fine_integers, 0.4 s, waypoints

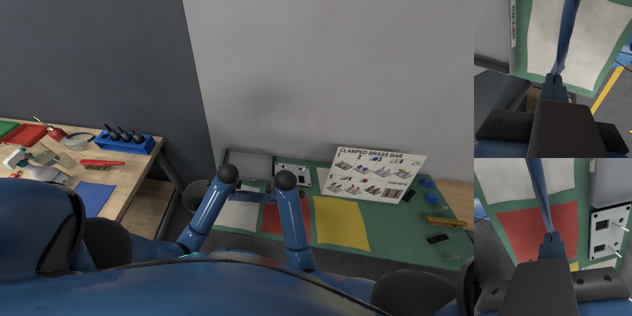R 418 -114 1022, 18 0 -98, 98 1 18, 2. L 414 83 1022, 18 0 -98, -98 -2 -18, 2. Base. Head 9 54. Camera 102 10 1731, 58 9 -81, 15 -99 0
41775,-11447,102236,21140,21389,1958,208,41443,8297,102239,-21447,21083,-1926,217,0,0,0,1497,9501

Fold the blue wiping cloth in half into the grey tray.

45237,-10078,102529,20850,21002,2515,0,45051,9684,102454,-21006,20843,-2539,0,3,4,0,1499,9500
